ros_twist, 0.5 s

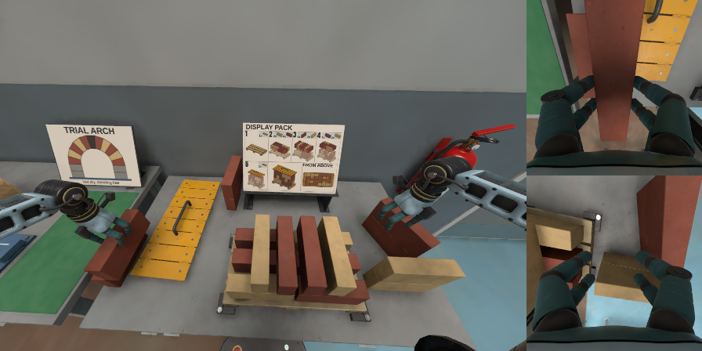R 407 -455 267, -1 1 -100, 10 -100 -2, 58, tips 19 -37 131, 19 37 131, -19 37 131, -19 -37 131. L 435 466 224, 0 1 -100, -11 -99 -1, 43, tips 19 29 130, 19 -30 131, -19 -30 131, -19 29 131. Base. Camera 136 -3 779, 70 -5 -71, -7 -100 0

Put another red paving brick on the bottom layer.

right_twist: {linear: {x: 0.057, y: -0.172, z: -0.060}, angular: {x: 0.00, y: 0.00, z: 0.31}}
right_gripper: {position: 0.058}
right_thumb: {thumb_x: 0.000, thumb_y: 0.000, thumb_z: 0.000}
right_index: {index_x: 0.000, index_y: 0.000, index_z: 0.000}
right_middle: {middle_x: 0.000, middle_y: 0.000, middle_z: 0.000}
right_ring: {ring_x: 0.000, ring_y: 0.000, ring_z: 0.000}
left_twist: {linear: {x: -0.039, y: -0.240, z: 0.032}, angular: {x: 0.00, y: 0.00, z: 0.00}}
left_gripper: {position: 0.028}
left_thumb: {thumb_x: 0.000, thumb_y: 0.000, thumb_z: 0.000}
left_index: {index_x: 0.000, index_y: 0.000, index_z: 0.000}
left_middle: {middle_x: 0.000, middle_y: 0.000, middle_z: 0.000}
left_ring: {ring_x: 0.000, ring_y: 0.000, ring_z: 0.000}
cmd_vel: {linear: {x: 0.000, y: 0.000}, angular: {z: 0.000}}
